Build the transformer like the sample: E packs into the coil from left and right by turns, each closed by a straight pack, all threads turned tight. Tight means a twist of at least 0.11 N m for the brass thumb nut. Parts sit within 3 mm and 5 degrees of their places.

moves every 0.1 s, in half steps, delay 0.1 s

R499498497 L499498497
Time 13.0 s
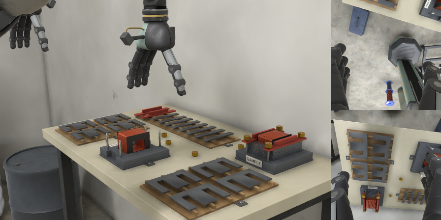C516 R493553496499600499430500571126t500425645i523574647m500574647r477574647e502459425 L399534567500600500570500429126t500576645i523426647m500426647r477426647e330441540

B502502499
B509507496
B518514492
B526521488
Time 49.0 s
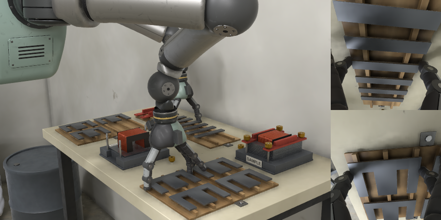C516 R498613497503600498583499556113t500433646i523590639m500564647r477590639e525506440 L513613615509598485583501555113t500566646i523409639m500436647r477411640e440505625

Ri500512491r500511491 Lt500459501i500502501r500507504
Ri500513490r500512490
Ri500509492 Li500503501r500504502
Ri500503497 Li500504502r500503501
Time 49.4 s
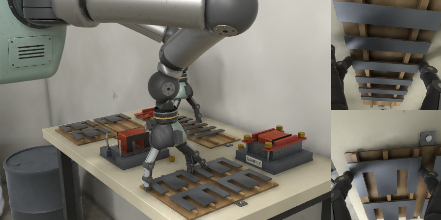C516 R498613496503600498583499556113t500433646i523601631m500564647r477600631e525506440 L513613615509598485583501555113t500566646i523412641m500436647r477418643e440505625

Li500505503
Ri500503497 Li500506503r500502501
hold
hold
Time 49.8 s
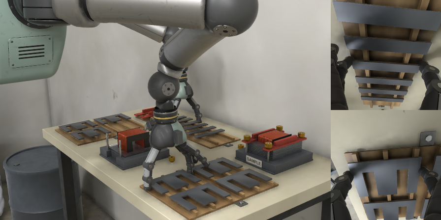C516 R498613496503600498583499556113t500433646i523600631m500564647r477602629e525506440 L513613615509598485583501555113t500567645i523419644m500436647r477421645e440505625

hold
Li500502501r500501500
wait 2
Li500486492r500486492
Li500481489r500481489
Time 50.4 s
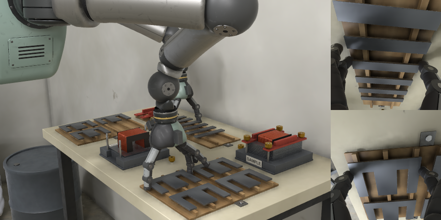C516 R498613496503600498583499556113t500433646i523601630m500564647r477602629e525506440 L513613615509598485583501555113t500567646i523419644m500436647r477420644e440505625

Li500482488r500482488
Li500487489r500486489
hold
Li500493494
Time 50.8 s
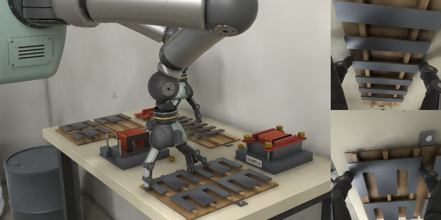C516 R498613496503600498583499556113t500433646i523601630m500564647r477602629e525506440 L513613615509598485583501555113t500567646i523403634m500436647r477400630e440505625

hold
Li500494495
hold
hold
R497478501501498498500 L496490500
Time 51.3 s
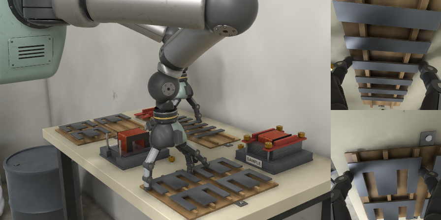C516 R498613496503600498583499556113t500433646i523601630m500564647r477602629e525506440 L513613615509598485583501555113t500567646i523397629m500436647r477398629e440505625

R495454504501492498500 L494478498
R491440514499472497500e508462517 L489462495
R488442523498450496500 L479454489
R487458528498432496500 L459466479
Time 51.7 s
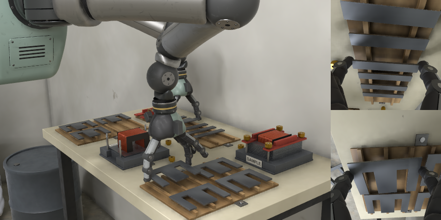C516 R497604498504600499574498567113t500433646i523601630m500564647r477602629e526500443 L512608614509598485583501555113t500567646i523397629m500436647r477398629e437501628

R487476528498420496500 L443482471
R488488526496416495500e509490541 L436492467
R488492526499416494500e509492539 L437496465
R488496526500416496500e505492527 L435498464
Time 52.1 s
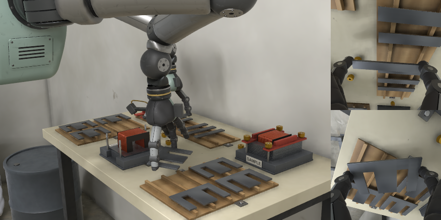C516 R496599505507600500524498597113t500433646i523601630m500564647r477602629e528497451 L500604608509598485583501555113t500567646i523397629m500436647r477398629e428498635

R488498523500416496500 L432500465
R490492524500416496500 L437494465
R488496523500414496500 L435500464e472496518
R491498522502416494500 L435500464
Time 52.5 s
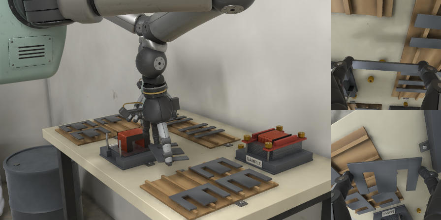C516 R493599510507600505461498592113t500433646i523602630m500564647r477602629e528497454 L487604600509598485583501555113t500567646i523397629m500436647r477398629e420498640

R491498522503416495500 L437500465
R490498524502416497500e501500503 L437500465499500502500
R490498524502416497500e501498503 L435498464
R490498524502414497500e501498503 L434498466
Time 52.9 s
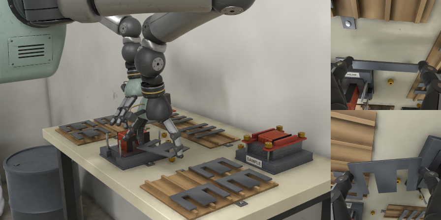C516 R492599516504599511414498551113t500433646i523602630m500564647r477602629e528498455 L473605592509598485583501555113t500567646i523397629m500436647r477398629e414498643

R491498525504414498500e500496500 L436498467
R491502525504416498500 L437500465
R491504525504416498500 L437500465e487502506
R490512527503418499500 L446500466
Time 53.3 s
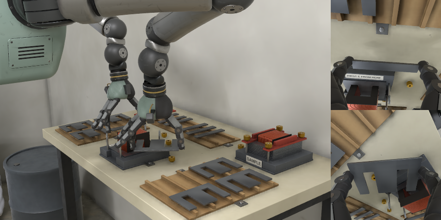C516 R490600521497599514401499490113t500433646i523602630m500564647r477602629e529498456 L460604585509598485583501555113t500567646i523397629m500436647r477398629e409499645

R489520529503424499500 L456502468
R485526531503448499500 L477506473
R484526530502476501500 L497508479
R488516519502492501500
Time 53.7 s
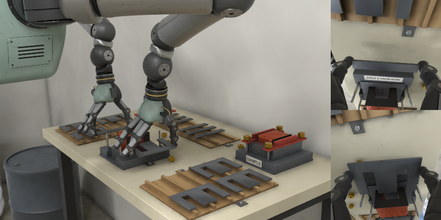C516 R487605528491599512416499446113t500433646i523602630m500564647r477602629e529501464 L453605579509598485583501555113t500567646i523397629m500436647r477398629e411501645

L500500496
hold
hold
hold
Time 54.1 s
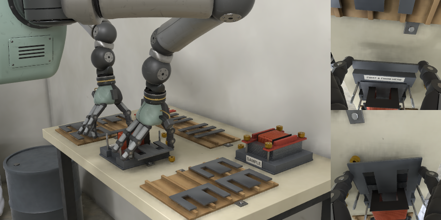C516 R486606529490599513417499445113t500433646i523602630m500564647r477602629e529502465 L453606578508598485583502555113t500567646i523397629m500436647r477398629e411501645

hold
R501498498
hold
R499498497
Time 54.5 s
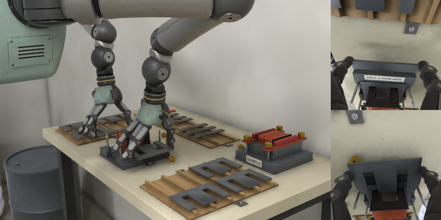C516 R487606529490599513417499445113t500433646i523602630m500564647r477602629e529502464 L453606578508598484583502555113t500567646i523397629m500436647r477398629e411501645

hold
hold
hold
R491502506493498496500 L507498488
R485504512488498493500 L515500476499500497500
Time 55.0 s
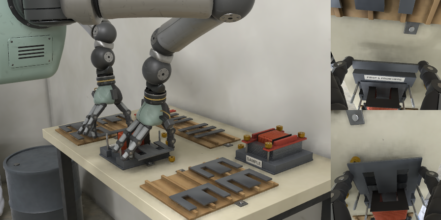C516 R487607529490599512417499445113t500433646i523602630m500564647r477602629e529502467 L453606578508598485583502555113t500567646i523397629m500436647r477398629e412501644

R485502516492500495500 L518500471
R489500514495500497500e498492541 L519500470498500499500
R489500510 L520498465498500499500
R490498508 L519498467497500498500
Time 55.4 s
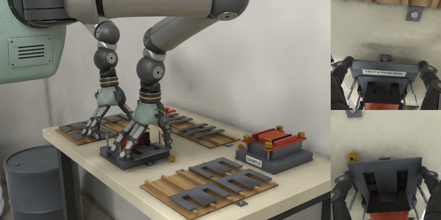C516 R484608533494600506417498444113t500433646i523602630m500564647r477602629e528501477 L458606572509598484583501555113t500567646i523397629m500436647r477398629e419503641

R489498510498500499500 L519498467
R486498515497500498500 L519500467499500497500e531502484
R483498520 L517502473499500497500e527504484
R482498522499500497500 L514504478e523502486
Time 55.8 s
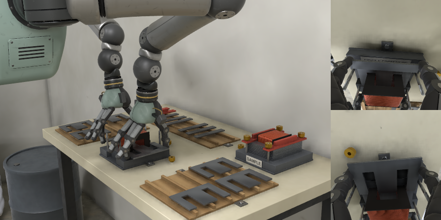C516 R482608535495600504417498444113t500433646i523602630m500564647r477602629e527501484 L462607565511598482583501555113t500567646i523397629m500436647r477398629e425504637

R486500515 L509504482498500499500
R492502509498500499500 L505504489
R496502502 L502504494
hold
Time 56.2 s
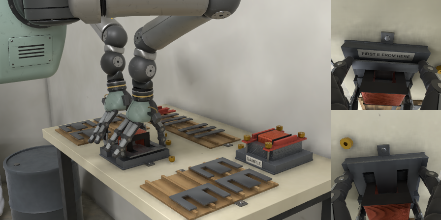C516 R480608539496600503417498445113t500433646i523602630m500564647r477602629e526502488 L464608562511598481583501555113t500567646i523397629m500436647r477398629e427505635

hold
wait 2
R498498499t500531502i500501499m500453498 Lt500469502i500499499m500547498
Rt500510502m500484502 Lt500490502i500499500m500516502
Rt500499500i500501500m500500501 Lt500501500m500499500
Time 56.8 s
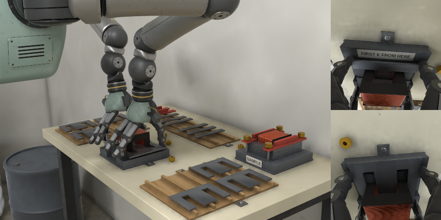C516 R480609539496600503417498445114t500433646i523602630m500564647r477602629e526502488 L464608562511598481583501555114t500567646i523397629m500436647r477398629e427505635

R498498499m500501500
Lt500501500i500501501
Rt500499500i500499501m500500501 Li500502502m500500501
Rt500498500i500498502m500502500 Lt500502501m500498501
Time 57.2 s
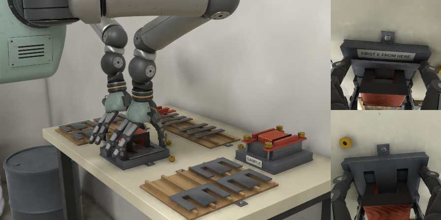C516 R480608539496600503417498444118t500431645i523602629m500567647r477602629e526502488 L464608562511598481583501555118t500569645i523398630m500433647r477398629e427505635

Rt500494500i500499501m500506500 Lt500506500i500499500m500495501
Rt500495500i500501499 Lt500505500m500495500
Rt500498500m500503500 Lt500502499m500498499r500500501
R500498496
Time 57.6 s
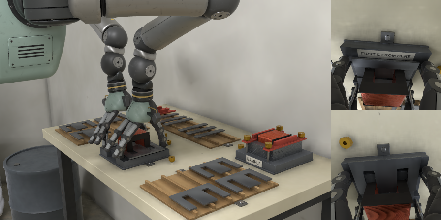C516 R480608539496600503417498444126t500425645i523602630m500572647r477602629e526502488 L464608562511598481583501555126t500574645i523398630m500428647r477397628e427505635

R508498484506500502500 L495498504505500503500r500500501
R517498468510500504500 L492498509510500504500i500498498
R524498461511500505500 L492498509510500504500
R523498463511500505500 L490496508510500504500
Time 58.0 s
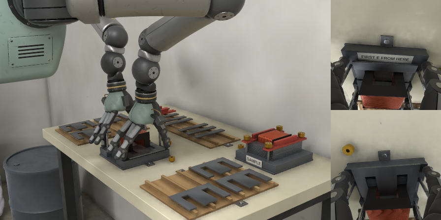C516 R483608533494599509417500444126t500427645i523602629m500572647r477602629e528502476 L463608564509599486583500555126t500573645i523399631m500429647r477398630e429504634

R512498477
hold
L498500503
hold
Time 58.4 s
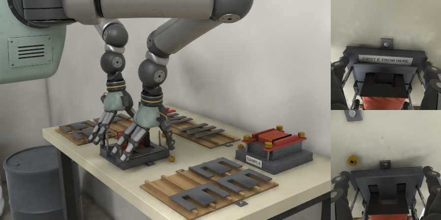C516 R485608531492599512417500444126t500427645i523602629m500572647r477602629e529503469 L463608564508599489583499555126t500574645i523399631m500428647r477399630e430503633

hold
hold
L498498496
L498498496
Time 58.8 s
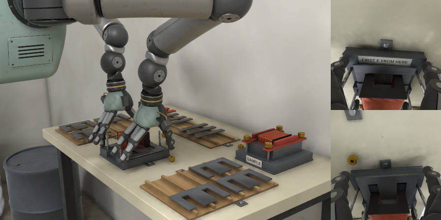C516 R485608531492599511417500444126t500427645i523602629m500572647r477602629e529503469 L462608564508599489583500555126t500574645i523399631m500428647r477399630e430503633

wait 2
Rt500501500m500499500 Lt500498500i500498498m500502500
Rt500504500m500496500 Lt500494500m500506500
Rt500508500m500493500 Lt500491500m500508500
Rt500510499m500490499 Lt500489500m500510500
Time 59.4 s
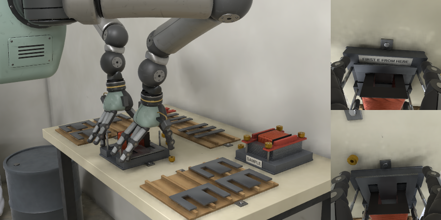C516 R485608531492599511417500444122t500429646i523602629m500569647r477602629e529503469 L462608564508599489583500555119t500570645i523400631m500433647r477399630e431503633

Rt500510499m500490499 Lt500490500m500505500
Rt500505500m500501500 Lt500494500m500505500
Rt500506502i500498502m500487502r500499501 Lt500502501i500498498m500506501
Rt500495500i500501500m500498500r500500501 Lt500490502i500501500m500525501r500501501
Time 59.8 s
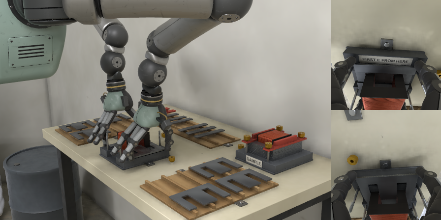C516 R485608531492599511417500444105t500439645i523602629m500562647r477602629e529503469 L462608564508599489583500555101t500560645i523400631m500441647r477399630e431503633

Rt500498499m500498499 Lt500502500i500498498m500501500r500499499
Rt500502499m500502499 L498500499t500498499
Rt500508501i500499501m500489501r500498501 Li500497498r500498498
Rt500522501i500497502m500467498r500497503 Li500497498m500493499
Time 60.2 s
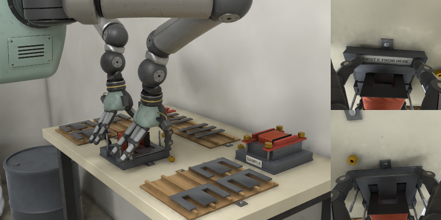C516 R485608531492599511417500444100t500439645i523602630m500557647r477602629e529503469 L462608564508599488583500555095t500559646i523401633m500446647r477399631e431503633

R497500501t500501499i500501499m500502499r500501499 Li500496496
R493498507 Lr500497497
R488498516 Li500497497m500501500
R484498518t500496499r500502498 Li500497498
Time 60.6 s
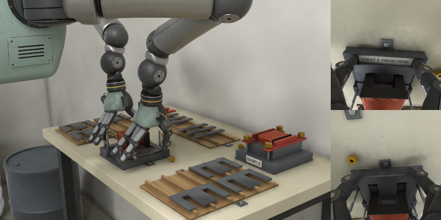C516 R485608532493599511417500444090t500444645i523602630m500552647r477601631e529503472 L462608564508599489583500555099t500558645i523400632m500441647r477399631e431503633

R483500520t500498500m500504500
R484500521t500499500
R486498519t500499500
R489498514 L502498494
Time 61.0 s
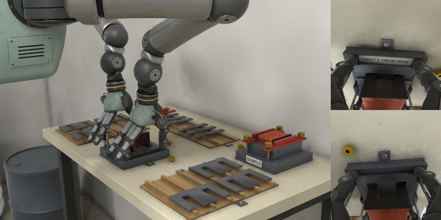C516 R482608536493599511417500444098t500441645i523602629m500558647r477601631e528504477 L462608564508599489583500555098t500558645i523398630m500443647r477399631e431503633

R491498511 L506498487
Rm500499500r500502498 L506498487
R497500501r500503497 L504498490r500498498
hold
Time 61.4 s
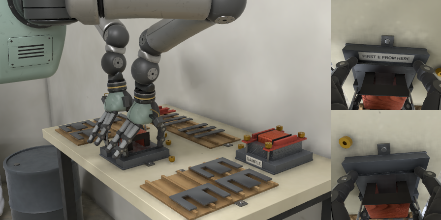C516 R480608538493599511417500444099t500441645i523602629m500558647r477601631e528504479 L463608562508599489583500555098t500558645i523398629m500443647r477399631e432503632

Rt500501500r500502498 L500500496r500498498
hold
Rr500503497 Lr500497497
R499498497t500498500m500501500 L501498498t500503500m500498500
R510488485t500494500m500506500 L495496504t500507500m500494500
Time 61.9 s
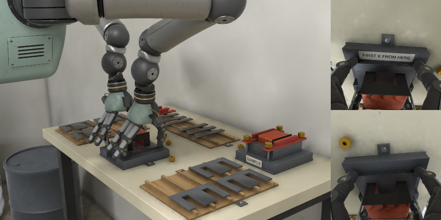C516 R480608538493599511417500444099t500441645i523602629m500557647r477601631e528504479 L464608562508599489583500555098t500559645i523398629m500443647r477399631e433503632

R521472473t500489500m500511500r500504496 L489494514t500512499m500489500r500496496
R530440486t500488500m500512500r500503497 L479492527t500512499m500488499r500496495
R537416512t500492501m500509500e502436475 L469490537502500501500t500508500m500491500r500497497
R556430550t500495500e498444503 L459492547502500504500t500505500
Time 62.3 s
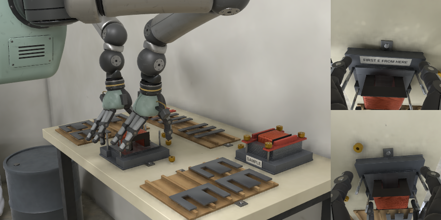C516 R487597536492599512417500445124t500429645i523602629m500571647r477601631e529495472 L460606567508599489583499555124t500571645i523398629m500430646r477399630e427502636

R577462577499500502500e496470526 L450496553502500504500
R587484590501500503500e494488543 L448498557503500502500
R590496590e493498552 L447500559505500503500t500501500
R593498589t500499500e491502560 L445498558504500505500
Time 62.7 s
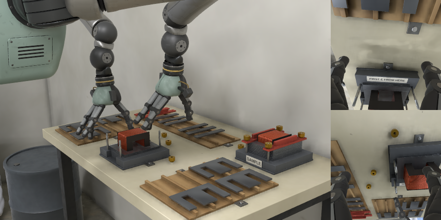C516 R505592554491599512417499445126t500427645i523602629m500572647r477601631e528491479 L449606580506599491583500555126t500573645i523398629m500428647r477399630e414500643

R591498588503500499500e485504569 L444500555504500505500
R589498587e480508577 L446498556505500503500
R590504585503500499500e474512583 L446498556505500503500
R580532576502500501500e470528590 L452498550
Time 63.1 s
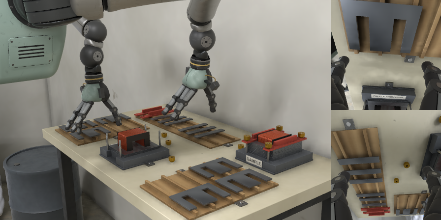C516 R525592573490599513417498444126t500426645i523602629m500572647r477601631e523492495 L437606593503600494583501555126t500574645i523398629m500428647r477399630e397498649

R567556563 L460498541502500504500
R540562537 L472498530e457506508
R519556514 L481500519503500502500e468516506
R507532500 L490498505e485512502
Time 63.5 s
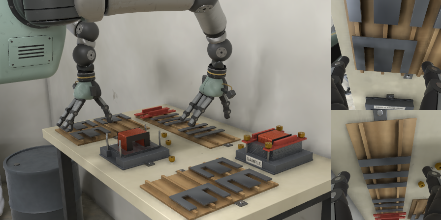C516 R535604583489599513417498444126t500426645i523602629m500572647r477601631e517501509 L431606600501600496583502555126t500574645i523398629m500428647r477399630e386499651

hold
hold
hold
hold
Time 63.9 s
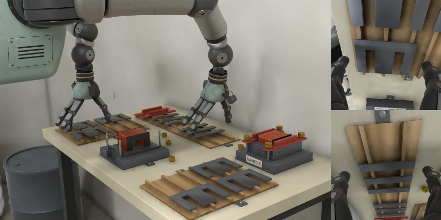C516 R535606583489599513417499444126t500426645i523602629m500572647r477601631e517502509 L430606600501600496583501555126t500574645i523398629m500428647r477399630e385500651

hold
L501498498
R499498494 L501498498
hold
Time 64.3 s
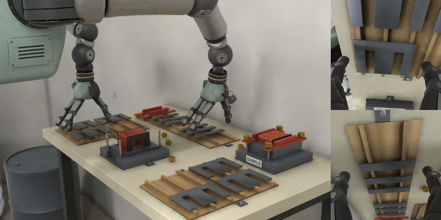C516 R535606583490599513417499444126t500426645i523602629m500572647r477601631e517502509 L431606601501600496583501555126t500574645i523398629m500428647r477399630e386500651

hold
hold
R497510498 L496510500
R494522498502502501500 L491522499
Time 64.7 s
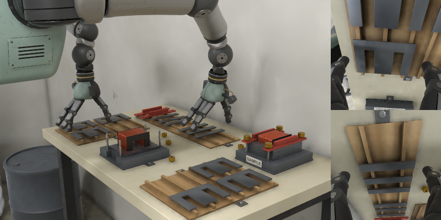C516 R535607583490599513417499444126t500426645i523602629m500572647r477601631e517502509 L430607601501600496583501555126t500574645i523398629m500428647r477399630e385500651

R495528497 L491526499
R498524496 L494522498
R497520498 L498518496
R497516498 L499512497
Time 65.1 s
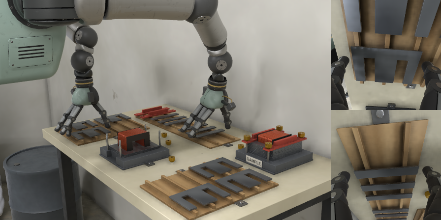C516 R534612583489598514416499445126t500426645i523602629m500572647r477601631e517506510 L429612601501600496583501555126t500574645i523398629m500428647r477399630e385504651

L499506497
hold
hold
R499498494
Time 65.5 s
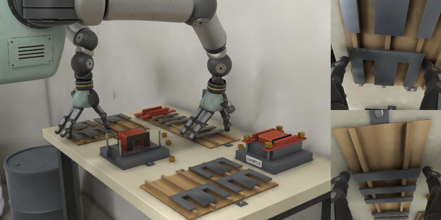C516 R534613583489598514417499445126t500426645i523602629m500572647r477601631e516507510 L429613601501600496583501555126t500574645i523398629m500428647r477399630e385504651

hold
Rt500502500m500499500r500502498 Lt500497500m500501500r500499499
R499498497t500505500m500495500 Lt500494500m500505500
Rt500508500m500492500 Lt500491500m500508500
Rt500510500m500490500 Lt500496500m500510500r500498498
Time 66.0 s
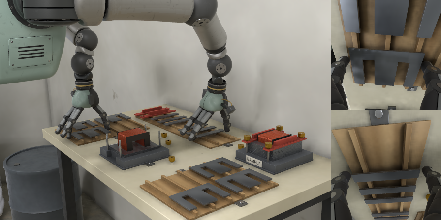C516 R534613583489598514417499445121t500429645i523602629m500569647r477600632e516507510 L429613601501600496583501555120t500570645i523398629m500431647r477400631e385504651

Rt500508502i500498501m500488503r500502499 Lt500501500m500499500
Rt500521505i500496504m500465504r500499501 Lt500488504i500502502m500521504r500499499
Rt500536504i500494505m500442498r500496503 Lt500471505i500506505m500544502r500502501
Rt500540502i500494505m500439495r500494505 Lt500458502m500561494r500505504
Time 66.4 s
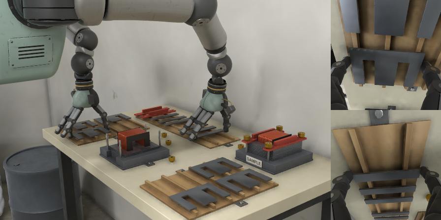C516 R534613583489598514417499445114t500433646i523600631m500564648r477600632e516507510 L429613601501600496583501555115t500568645i523398630m500436648r477401632e385504651

Rt500542500i500494505m500439493r500494505 Li500506505m500560494r500506504
Ri500494505r500494505 Lt500458501i500506505m500561493r500504503
Ri500493505r500494504 Li500507505r500502502
Ri500495503 Li500507505
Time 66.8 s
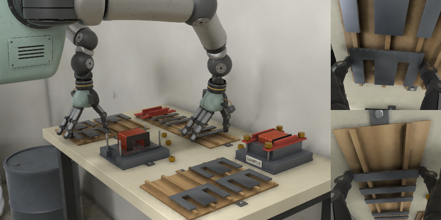C516 R534613583489598514417499445113t500433646i523593637m500564648r477593637e516507510 L429613601501600496583501555113t500566646i523406636m500436648r477411640e385504651

Ri500497502r500497502
Ri500497502r500495503 Lt500460500i500492494r500493495
Ri500495503 Li500489492r500490492
Ri500497502 Li500490492r500491492
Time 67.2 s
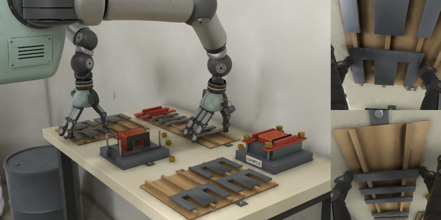C516 R534613583489598514417499445113t500433646i523588641m500564648r477587641e516507510 L429613601501600496583501555113t500566646i523407637m500436648r477407637e385504651

Rr500497501 Li500493494r500493494
Li500495495r500493494
Rr500497501
Ri500501499r500496502
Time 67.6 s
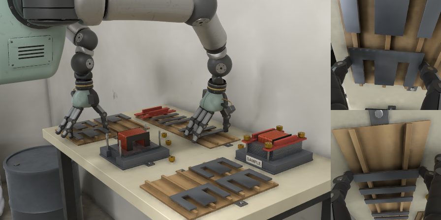C516 R534613583489598514417499445113t500433645i523586642m500564648r477583643e516507510 L429613601501600496583501555113t500566646i523400631m500436648r477400631e385504651

Rr500495502
hold
Ri500498501
hold
